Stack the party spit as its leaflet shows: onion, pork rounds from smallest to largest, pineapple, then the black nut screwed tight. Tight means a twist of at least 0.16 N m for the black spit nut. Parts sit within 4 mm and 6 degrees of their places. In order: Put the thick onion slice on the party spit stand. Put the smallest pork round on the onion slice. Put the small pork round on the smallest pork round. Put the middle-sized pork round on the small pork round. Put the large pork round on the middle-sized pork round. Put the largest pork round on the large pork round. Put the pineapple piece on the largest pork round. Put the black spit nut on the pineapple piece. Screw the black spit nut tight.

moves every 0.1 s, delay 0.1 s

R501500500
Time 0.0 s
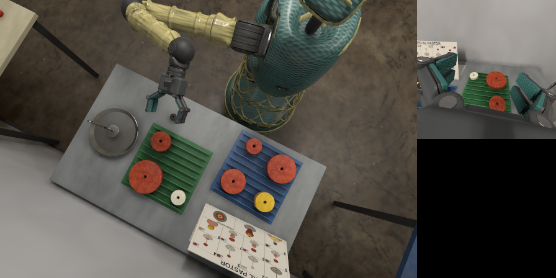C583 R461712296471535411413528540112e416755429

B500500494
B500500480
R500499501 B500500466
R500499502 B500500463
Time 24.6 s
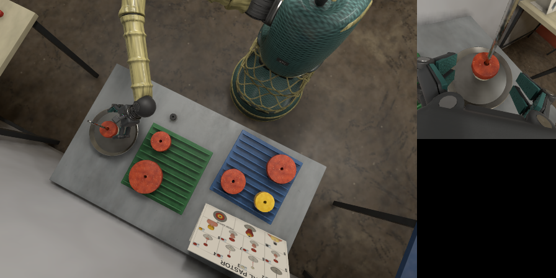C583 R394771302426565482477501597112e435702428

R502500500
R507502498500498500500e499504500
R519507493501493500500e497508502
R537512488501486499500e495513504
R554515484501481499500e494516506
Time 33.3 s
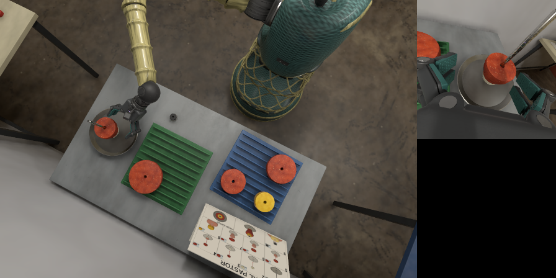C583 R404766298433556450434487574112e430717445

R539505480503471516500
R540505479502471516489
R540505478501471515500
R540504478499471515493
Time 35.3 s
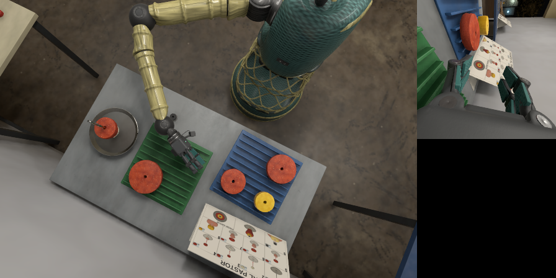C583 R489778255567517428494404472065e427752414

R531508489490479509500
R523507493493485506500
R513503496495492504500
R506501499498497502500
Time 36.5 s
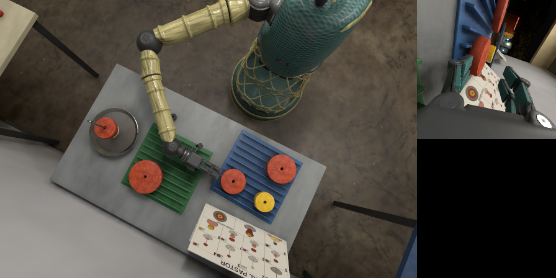C583 R508789248585519451517402490065e433762393

R515514492
R514506492
R514502492
R512501493
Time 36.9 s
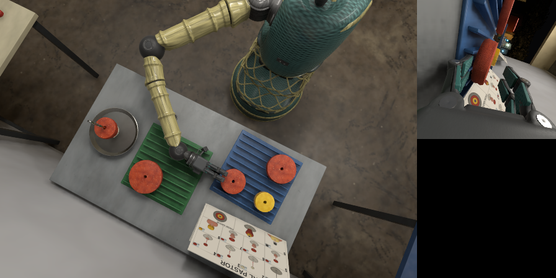C583 R514794245586519452517402490065e435765388

R510500495
R506500497
R503500499500500500460
R501500499500500500460
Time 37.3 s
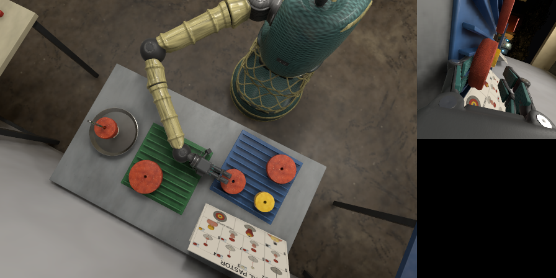C583 R518795243585519452517402490065e436765385

R501499499500500500460
R501498499500500500460
R501500500
hold
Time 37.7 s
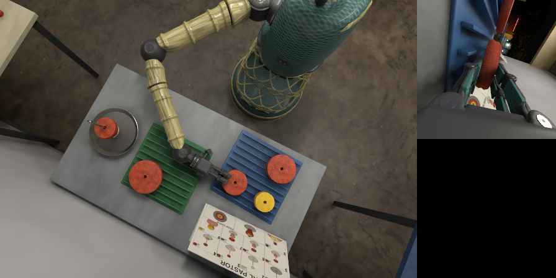C583 R518794242586519452516402490028e436765385

hold
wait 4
R501501500
hold
hold
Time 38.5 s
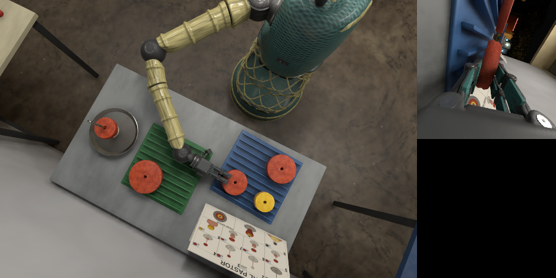C583 R518795242586518452516402490028e436766385

R501487500499500498500e499503504
R499473501497502495500
R489463505496506493500
R478463512496510493500
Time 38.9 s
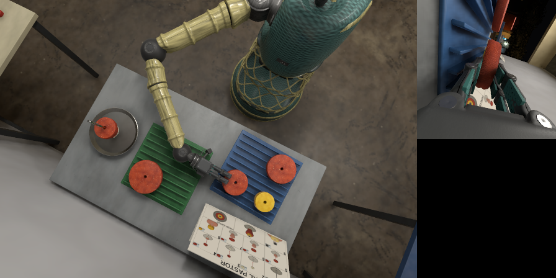C583 R518790242586515450512401492028e436767386

R466469519496516495500
R456476524498522498500
R452477526499524499500
R452476526498523499500
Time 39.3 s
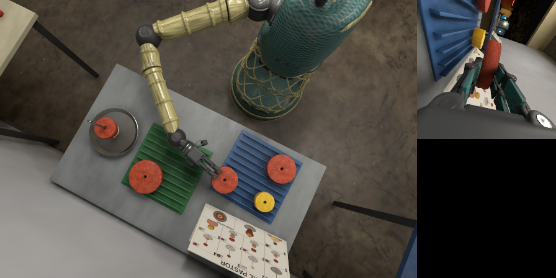C583 R503777250571508430505400494028e430763405

R453476525498523499500
R454474525499523499500
R454472526499523499500
R455470525499523500500
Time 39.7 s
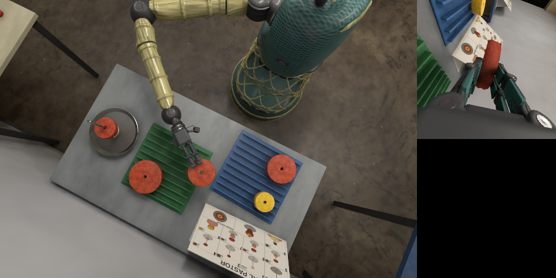C583 R482766261542506409502400494028e426755429

R456470524499522500500
R457469523499522500500
R457469524498522500500
R456468524498523500500
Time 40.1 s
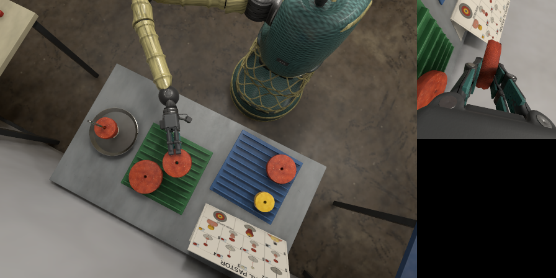C583 R462754272508505400500400495028e426742446

R455469524499523500500
R455469524499523501500
R453470525499524501500
R452473525499524501500
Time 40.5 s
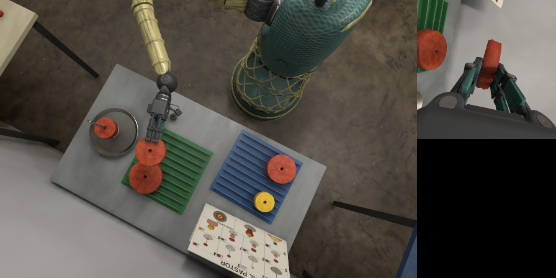C583 R442741284473504404499400496028e428735456

R452475525498525501500
R452478525498525501500
R450481526499525501500e500498497
R450484526499525502500
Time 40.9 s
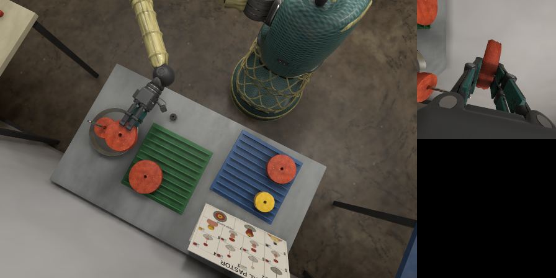C583 R420731295440503420498400498028e429732459

R451489525499524502500
R454492523499523502500
R465494517499518502500
R477496510499512501500
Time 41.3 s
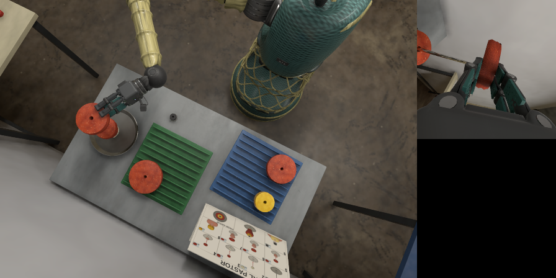C583 R399726307415502447498400499028e429731457

R489497505499506501500
hold
R501498499500500501500
hold
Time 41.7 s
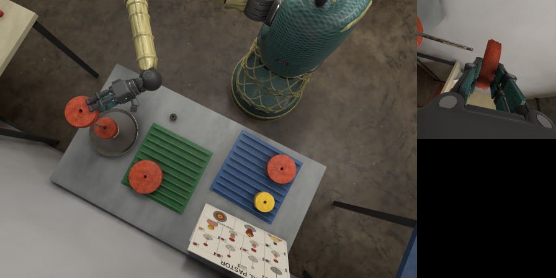C583 R392726311410501457499400500028e429730455

R501499497
R502505490
R502512483499500502500
R502515484
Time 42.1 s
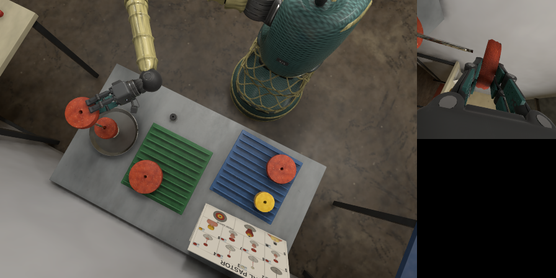C583 R392727309410501456499400499028e428730453

R502515490
R502514496e498508496
R502515499
R501524500
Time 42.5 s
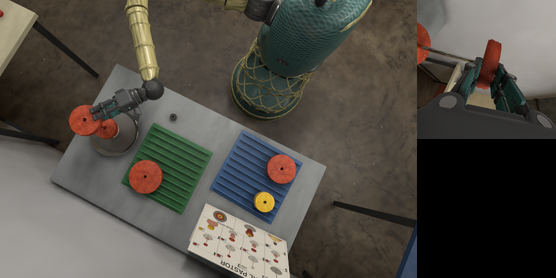C583 R393734304410500457500400500028e428731448

R501531500
R501541499
R501545500
R501541500501500499500
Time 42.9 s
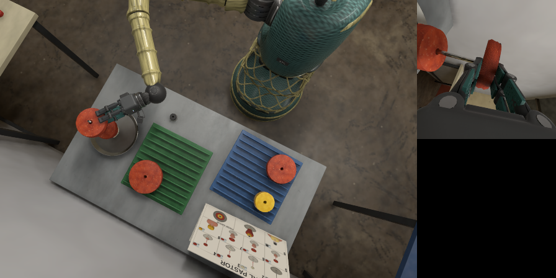C583 R393748304410500457500400500028e427735448

R501533500502500497500
R501525500502500496500
R501519500502500495518
R501507500
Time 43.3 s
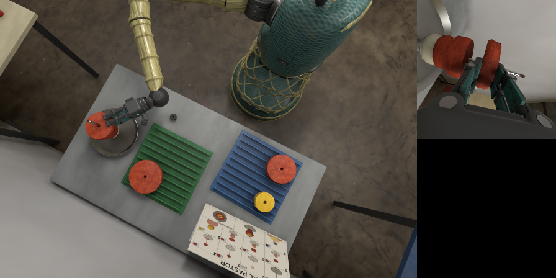C583 R393764304410505457496400498028e427738446

R501496500
R501495500
R501495500500500500500
hold
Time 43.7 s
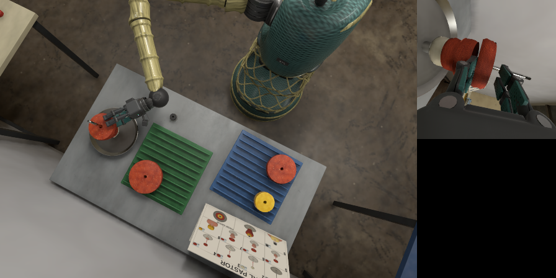C583 R393766304410508457493400497048e427738446

hold
R507496503e500504503
R513498506
R515502507
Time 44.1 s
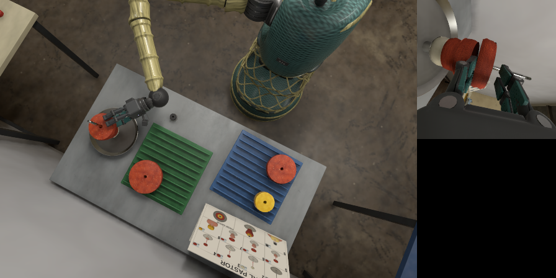C583 R393766304410509457492400496048e427739447

R513507505500500501512
R514509506
R518506508501500500525
R523501511
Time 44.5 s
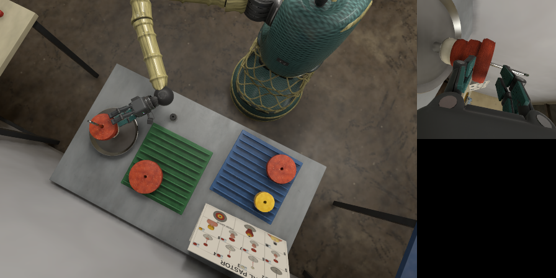C583 R399768307410507457493400497059e427740448

R523499510
R513500506
R504500502
hold
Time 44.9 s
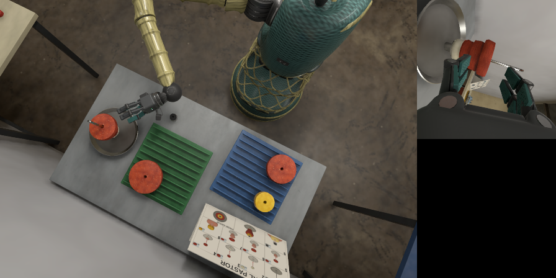C583 R407768311410508457493400496073e427740450

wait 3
R500499500
hold
hold
R500499499
hold
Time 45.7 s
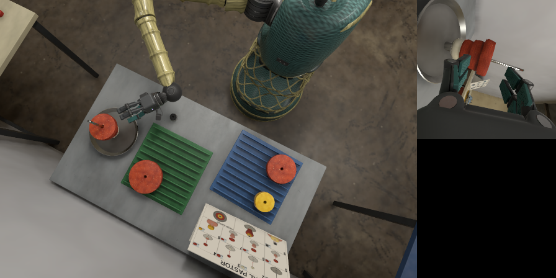C583 R407768311410508457493400496073e427740450

hold
R502499499499500500500
R503498497499499500500
R505497493498498501500
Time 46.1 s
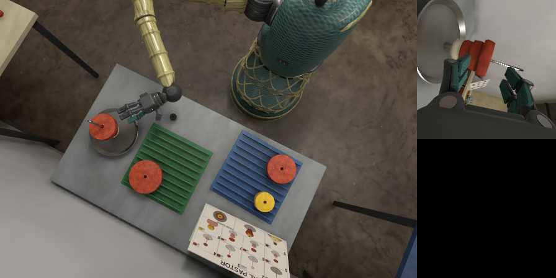C583 R407768311410508457493400497073e427740450

R508495490497497502500
R511494486497497502500
R514492482496496503500e499494485
R517491479495494503500e500491482
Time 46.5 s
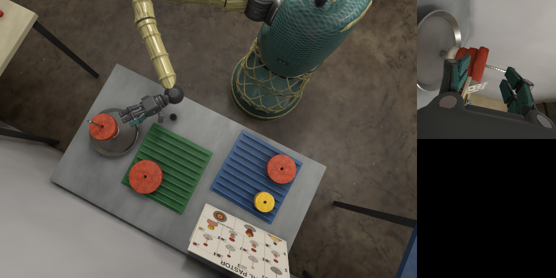C583 R411766306412503453496400501073e426740447

R519489477494493504500e500491482
R523488474493492504500e500491479
R526488472493492504500e500491477
R530486470492490505500e501489475
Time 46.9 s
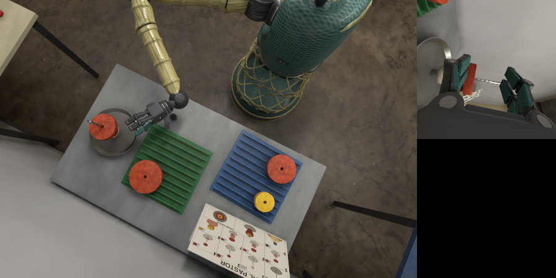C583 R419761295418494444501401510073e426736438

R534485468492488505500e503486472
R537486468492488505500e504483470
R541484468491487505500e505483469
R545485467492485505500e506482469
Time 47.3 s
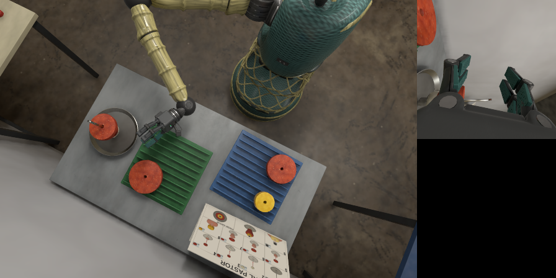C583 R434755281429480432505403523073e427730426

R549485468492483505500e508480468
R551487470492482505500e510480467
R555487470493482505500e511479467
R557489473494481505500e514476466
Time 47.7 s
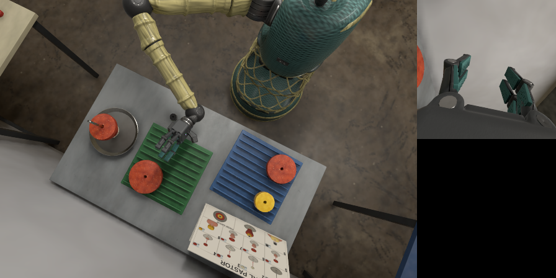C583 R456749267450466420505407537073e431721411

R559490475494479505500e516474467
R561493478495479505500e517474467
R562496481497478505500e520474467
R562499484498478506500e522473468
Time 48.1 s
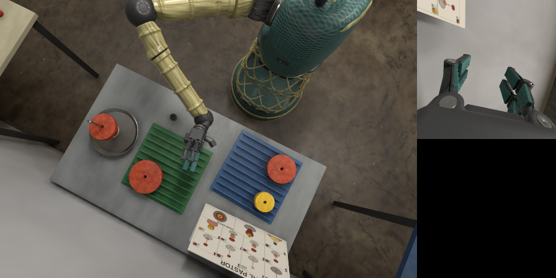C583 R483745256479456412499411545073e438710396

R561502488499478506500e523473470
R561505491501478505500e525473471
R559508494502478506500e527472472
R557511496503478507500e529472472
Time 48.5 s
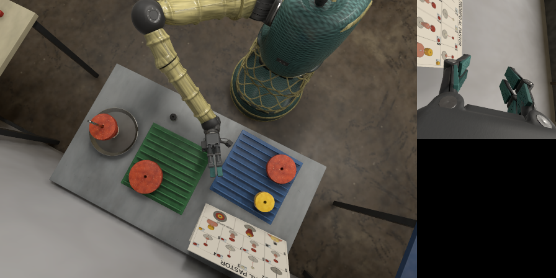C583 R509746251512455411491411544073e448699382

R553513499505479507500e530473475
R549515502506480507500e530474477
R545517505507481507500e531475478
R541519507508482507500e532476480
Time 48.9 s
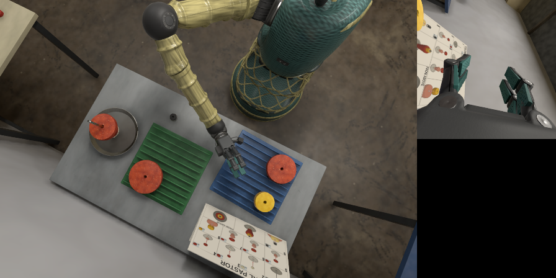C583 R532752251543464417488407534073e461687371

R537521508508483508500e532478482
R532521509509485508500e532479483
R528521510509486508500e532479485
R524521511509487508500e531481486
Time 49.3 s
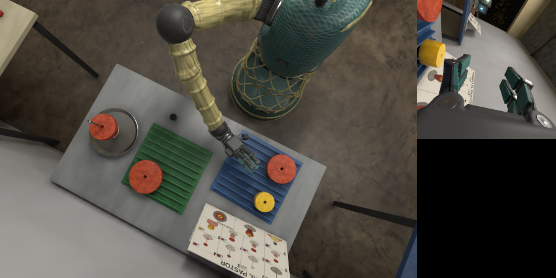C583 R548762255565480427492402519073e474678362

R520521511509488508500e530483488
R516520511509489508500e528485489
R513518510509491508500e526486491
R510516509508492507500e525487492
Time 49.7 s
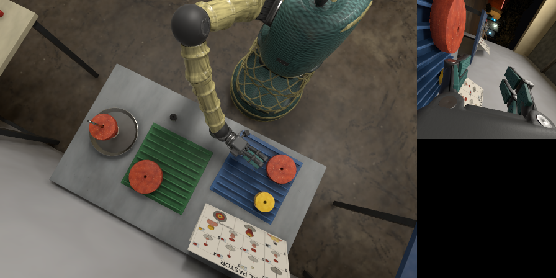C583 R556771260578498438501400505073e487671357

R507515509507493507500e523490493
R505514508506495506500e520491494
R504511507506496505500
R503510506505496505500
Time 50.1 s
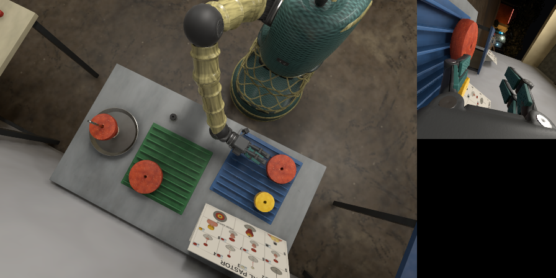C583 R559777264583511446510401495073e497666354

R502508504504497504500
R501505504503498503500
R501503503502499502500
R501502501501499501500
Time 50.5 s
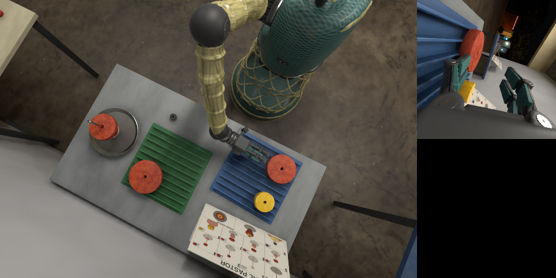C583 R559780265585519450516402490073e501664352

hold
R500500500
hold
hold
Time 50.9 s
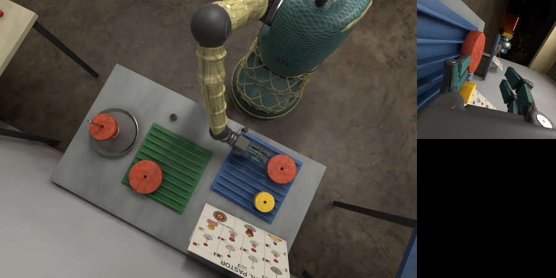C583 R559781266585519451516402490073e502664352

R505509498
R510518495
R513523493
R513522493
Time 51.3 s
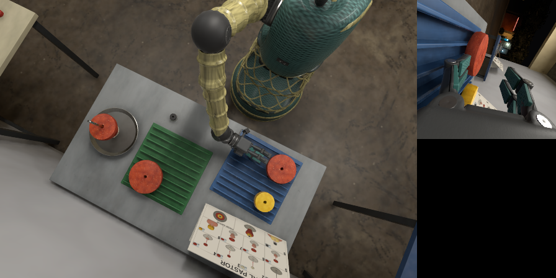C583 R562786264585519451516402490073e502667349

R514518493
R515513493
R515507492
R515502492
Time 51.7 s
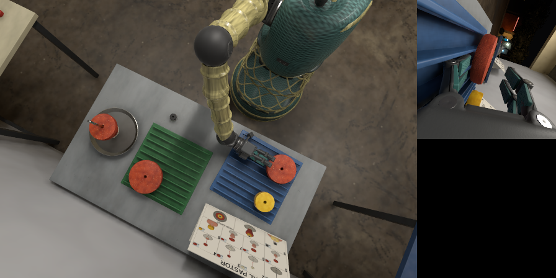C583 R568793261585519451516402490073e504674342

R512500494
R508500495
R505500497
R503500498500500501460
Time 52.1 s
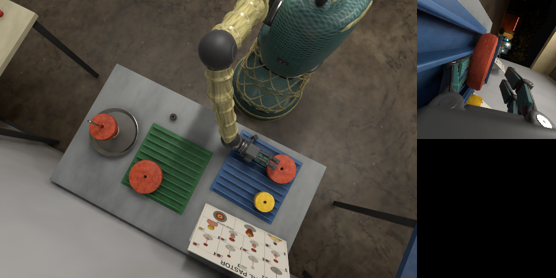C583 R573793258585519451516402490073e507675340

R502500499500500501460
R502500500500500500460
R501500500
hold
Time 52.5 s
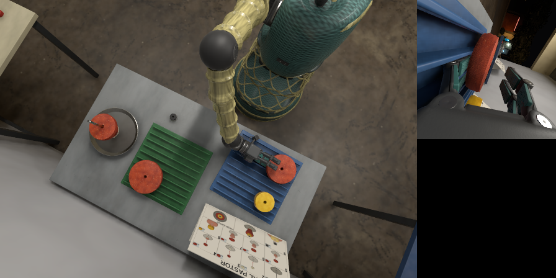C583 R574793258585520451517402490073e508675339

hold
hold
R501499500500500500460
R500499500500500500464
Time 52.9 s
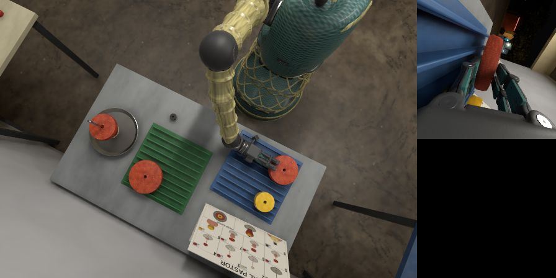C583 R574794258585520451517402490033e508675339

hold
hold
hold
hold
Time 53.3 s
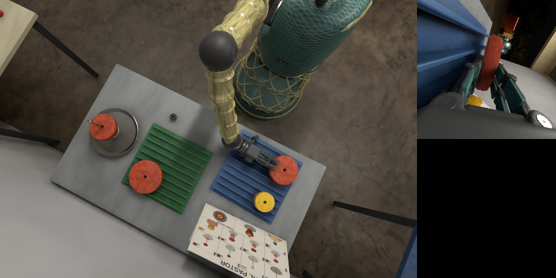C583 R574793258585519451516402490028e507675339

R500500501
hold
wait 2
R500486501498500497500
R497472501496501494500
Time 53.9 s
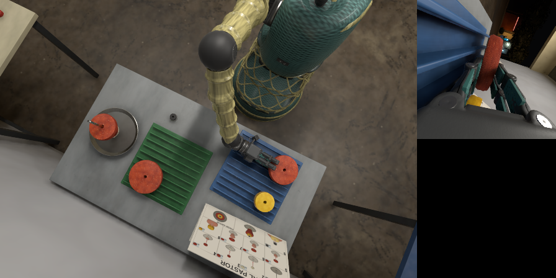C583 R574793258585519450516402490028e507675339

R485464504495506493500
R471466509495512493500
R456473513496518495500e472484534
R446481515498522497500
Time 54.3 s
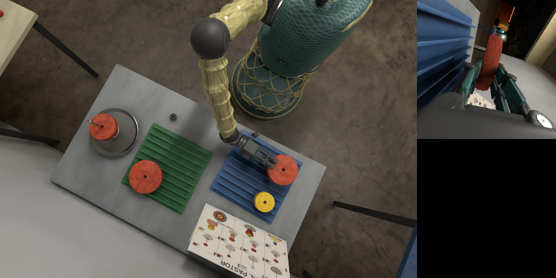C583 R567781260581509441508400495028e499670348

R445484515499524499500
R443483515499525499500e482482536
R443480515498524499500e488481535
R444477514498523499500e493481535
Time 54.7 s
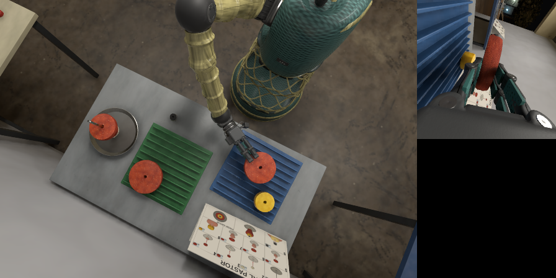C583 R543773266554507416504400494028e491661365

R445475513498523499500e498479534
R445473513498524499500e502478532
R446471512498524500500e507478531
R446470511498523500500e512478530
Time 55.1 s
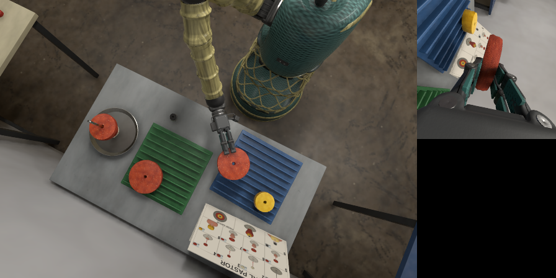C583 R518763273521506402501400494028e490651380

R446468511498523500500e516478527
R446467511498523500500e520479524
R445468512498524500500e523480520
R446470513498524501500e525483514
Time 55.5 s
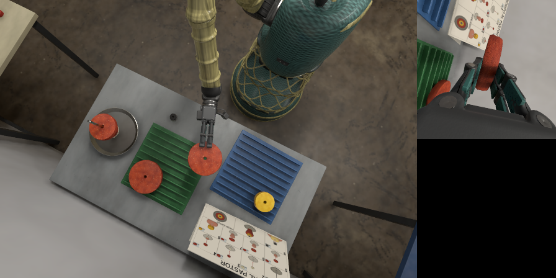C583 R493750278486505401499400495028e497641393

R444472513498524501500e526485509
R444474513498524501500e526489503
R442477514498524501500e525492496
R441478515498525501500
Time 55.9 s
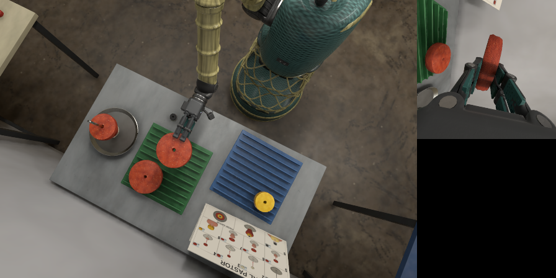C583 R469738284451504413498400497028e508634398

R441481515498525502500
R442483516498525502500
R441485517499525502500e517504476
R441486517499525502500e514507472
